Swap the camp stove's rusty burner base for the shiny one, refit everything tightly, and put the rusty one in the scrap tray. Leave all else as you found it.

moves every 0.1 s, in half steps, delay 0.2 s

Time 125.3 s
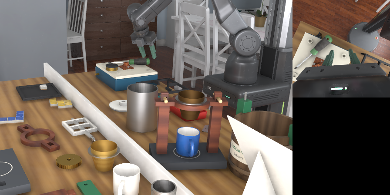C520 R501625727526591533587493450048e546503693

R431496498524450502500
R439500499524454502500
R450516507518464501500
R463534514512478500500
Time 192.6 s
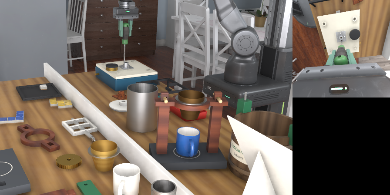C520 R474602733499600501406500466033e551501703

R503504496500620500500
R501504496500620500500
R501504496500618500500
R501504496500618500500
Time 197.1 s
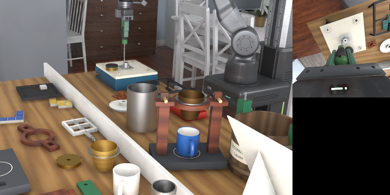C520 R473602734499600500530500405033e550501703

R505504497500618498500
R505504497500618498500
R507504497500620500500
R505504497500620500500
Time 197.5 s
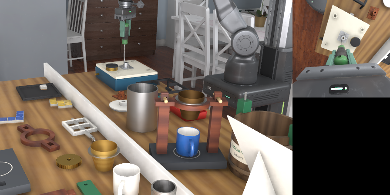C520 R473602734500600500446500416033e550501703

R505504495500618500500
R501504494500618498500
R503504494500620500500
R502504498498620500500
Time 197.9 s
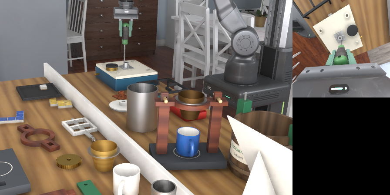C520 R474602733499600500400499498033e551501703

R500504498498618500500
R501504494500618500500
R501504496500620500500
R501502496500612500500
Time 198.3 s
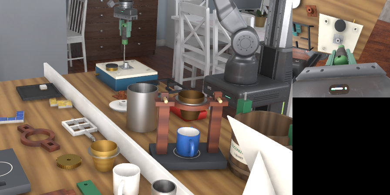C520 R473602733500600500434500575033e550501703

R500496500498570500500
R503488496500518500500
R505488497500458500500
R504492499500410500500
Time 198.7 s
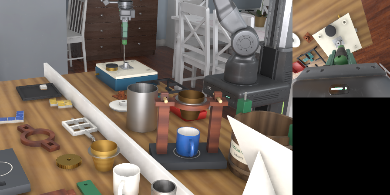C520 R473602732500600500490500600033e550501703

R506498501500388500500
R506498501500384500500
R506498501500384500500
R503498505498384500500
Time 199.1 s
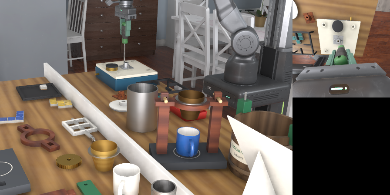C520 R474601732500600500431500573033e551500703

R503498505498384500500
R504498503500384500500
R502498500500384500500
R502498500500384500500
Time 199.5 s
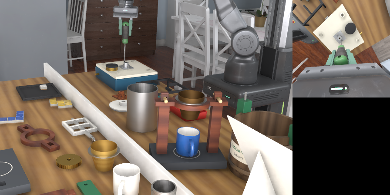C520 R474601733500600500400500506033e551500703

R500498502500384500500
R500496502500382500500
R500498500500382500500
R498498500500384500500
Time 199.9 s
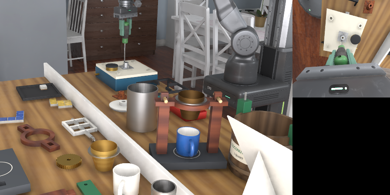C520 R474601733500600500431500427033e551501703

R498498500500384500500
R500498498500384500500
R502498498500384502500
R502496498500384502500
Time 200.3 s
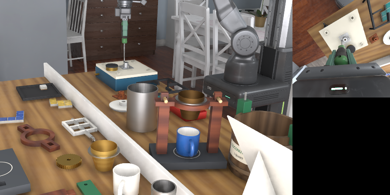C520 R473601734500600500523500403033e550501703

R500496498500384500500
R498498498500382500500
R501500496500382500500
R503500496500392500500
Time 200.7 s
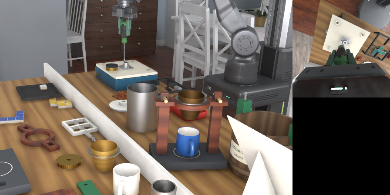C520 R472601733500600500589500454033e550501703

R503506496500432500500
R502514498
R504510501500496502500
hold
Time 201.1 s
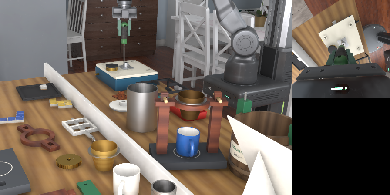C520 R472602733500600500599500516033e550501703

hold
hold
R502506498502550500500
R502506498502598500500
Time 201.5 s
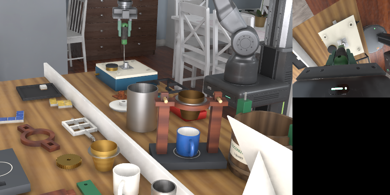C520 R473602733500600499599500517033e550501703

R504506503500616500500
R504506503500618500500
R504506503500620500500
R506506501500618500500
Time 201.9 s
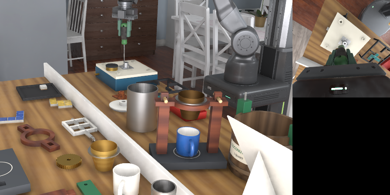C520 R473602733499600500588500452033e550501703

R506504501500618500500
R504504501500620498500
R504504499500620498500
R508504499500618500500
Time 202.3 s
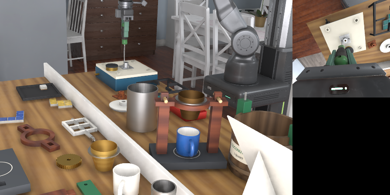C520 R473602734499600500530500405033e550501704

R508504499500618500500
R505504497500620498500
R505504495500620498500
R503504494500618498500
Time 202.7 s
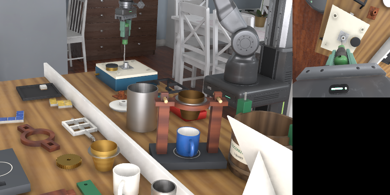C520 R474602734499600499437499422033e551501704

R505504495500618500500
R505504495500618500500
R503504494500618500500
R503504496498620500500
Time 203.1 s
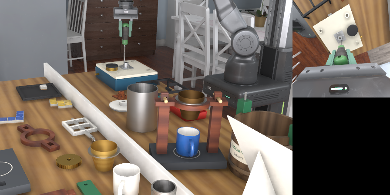C520 R474602733499600501400499498033e551501703

R501504496498620500500
R500504498498618500500
R500504498498618500500
R499502496500612500500
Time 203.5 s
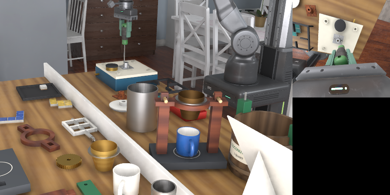C520 R474602732500600501434499575033e551501703

R501496496500572500500
R505488497500520502500
R506488501498458502500
R506492499500408500500
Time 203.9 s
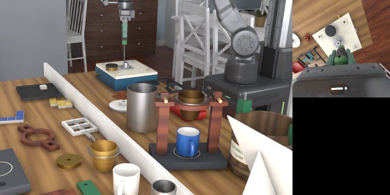C520 R473602732501600501490499600033e550501703

R506498501500388500500
R504498501500384500500
R504498503500384500500
R504498501500384500500
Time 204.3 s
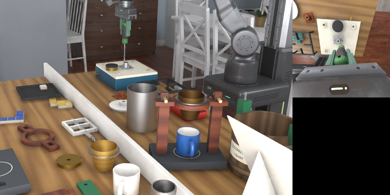C520 R474601732500600500432500573033e551500703

R504498501500384500500
R504498503500384500500
R503498505500384500500
R502498502500384500500
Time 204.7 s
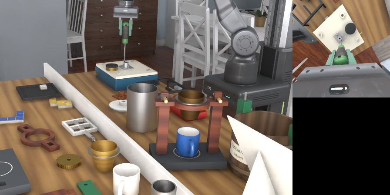C520 R474601733500600500400500495033e551500703

R500498502500382500500
R500498502500382500500
R500498500500384500500
R501496496502384500500
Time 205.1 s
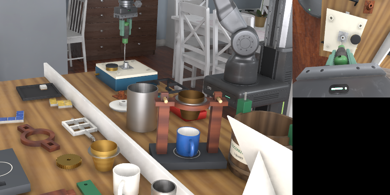C520 R474601734500600500440500420033e551500703

R499496496502384500500
R498498500500384500500
R500498500500384500500
R500498498500384500500
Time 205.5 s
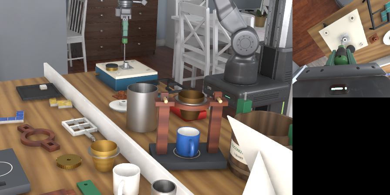C520 R473601733500600500522500403033e551501703

R501498496500382500500
R500498498500382500500
R500498498500384500500
R501498496500392500500
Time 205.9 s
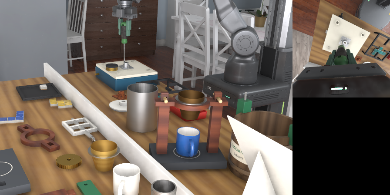C520 R473601733500600500589500455033e550501703

R503506496500432500500
R502514498500476500500
hold
R504506499500500502500
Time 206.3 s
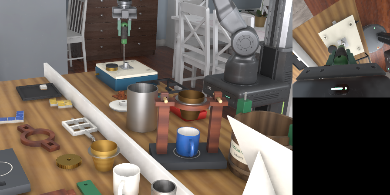C520 R472602733500600500599500516033e550501703

hold
hold
R502506500500550500500
R502506502500598500500
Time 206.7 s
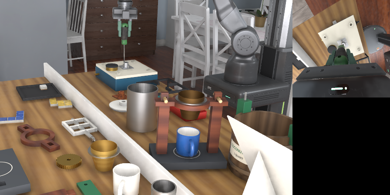C520 R473602733500600500599500517033e550501703

R502506502500616500500
R504506503500618500500
R504506503500618500500
R506506503500618500500
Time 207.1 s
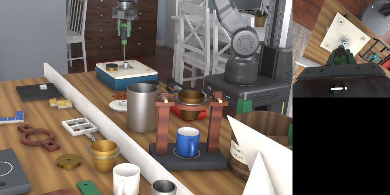C520 R473602733500600500588500452033e549501703

R506504499502620500500
R507504497502620500500
R506504499500618500500
R506504499500618500500
